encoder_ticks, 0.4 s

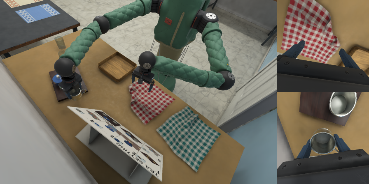R joints 85 19 -71 46 72 -98 114, 1073 -210 903, 2 -2 -100, -100 -1 -2, 67. L joints 82 32 -72 97 -96 104 -118, 813 89 932, 0 0 -100, 0 -100 0, 110. Torso joints 540. Base. Camera 1325 276 1618, -54 -21 -81, -51 85 12
3014,2263,1241,2573,2872,934,3349,67,2980,2416,1224,3148,956,3227,711,110,540,0,0,2048

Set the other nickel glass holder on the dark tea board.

3026,2377,1238,2730,2903,906,3091,58,2980,2415,1224,3147,955,3227,710,110,541,0,0,2048
